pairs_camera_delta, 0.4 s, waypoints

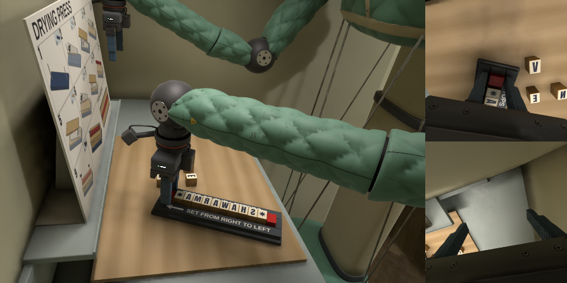R -305 -285 947, -11 85 51, -9 -52 85, 110. L -94 111 651, -12 86 50, 21 -47 85, 33. Camera 487, 11 -85 -51

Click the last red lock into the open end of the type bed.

R: position x=+0 y=+1 z=+0 rotation rx=+0.0 ry=+0.1 rz=-0.1 | L: position x=+3 y=-7 z=-5 rotation rx=-0.1 ry=+0.4 rz=-0.3 grip=+8
